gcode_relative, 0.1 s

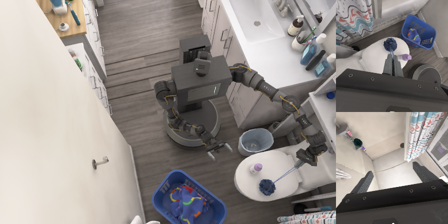R 549 -1 965, 75 16 65, -21 98 0, 110. L 716 458 852, 32 -42 -85, -67 -74 12, 3. Camera 854 -358 2559, -38 6 -92, 24 97 -4

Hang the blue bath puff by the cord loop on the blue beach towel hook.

T2 G91 G1 X-0.8 Y-3.7 Z17.1 A0.0 B0.0 C0.0 S0.0
